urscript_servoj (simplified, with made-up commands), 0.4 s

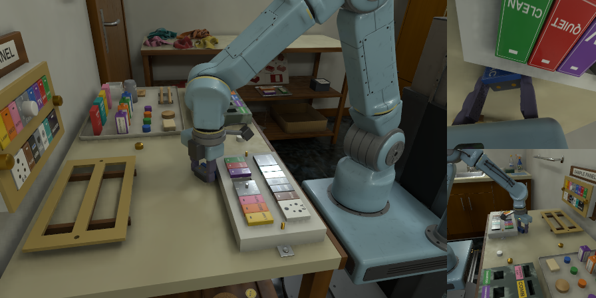R joints -21 21 -17 113 -6 55 -46, 496 54 16, 0 0 -100, -50 87 0, 47. Torso joints 321. Camera 576 600 388, -17 -86 -48, -98 19 2
servoj([-0.3598, 0.3631, -0.2989, 1.9675, -0.1130, 0.9684, -0.7969])
rq_move(90)
set_torso([0.321])

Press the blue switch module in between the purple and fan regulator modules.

rq_move(129)
